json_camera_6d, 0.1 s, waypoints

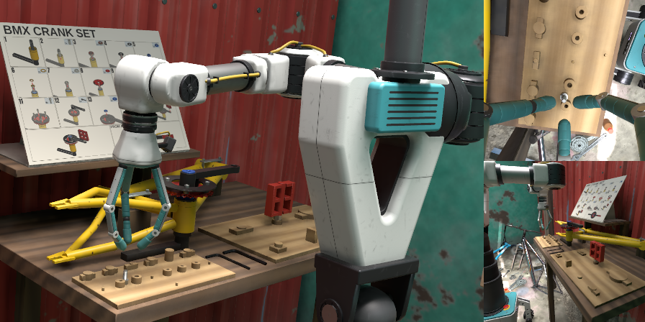R -198 143 1304, -10 97 21, 40 24 -88, 24, tips 0 -18 199, 16 9 200, -16 9 200. Base. Camera 531, 11 -97 -22
{"arm": {"position": [-0.198, 0.143, 1.304], "rotation": [0.909, 0.005, 0.416, 0.403, 0.239, -0.884], "gripper": 0.024, "thumb": [0.000, -0.018, 0.199], "index": [0.016, 0.009, 0.200], "middle": [-0.016, 0.009, 0.200]}, "base": [0.000, 0.000, 0.000]}

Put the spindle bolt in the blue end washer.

{"arm": {"position": [-0.203, 0.159, 1.304], "rotation": [0.734, -0.071, 0.676, 0.672, 0.226, -0.705], "gripper": 0.024, "thumb": [0.000, -0.018, 0.199], "index": [0.016, 0.009, 0.199], "middle": [-0.016, 0.009, 0.200]}, "base": [0.000, 0.000, 0.000]}
